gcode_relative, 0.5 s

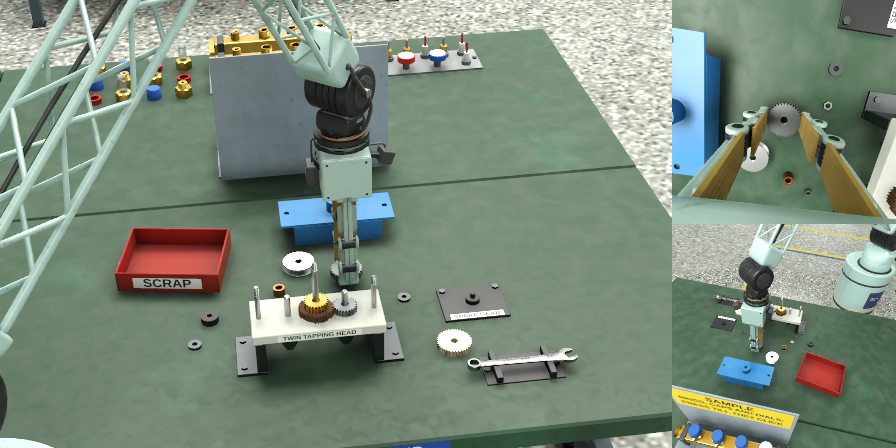R 200 -790 39, 0 0 -100, -80 61 0, 52. Base. Camera -879 233 1137, 60 -56 -57, -69 -72 -3

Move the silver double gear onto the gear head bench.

G91 G1 X0.1 Y-0.3 Z-0.7 A0.0 B0.0 C0.0 S69.1
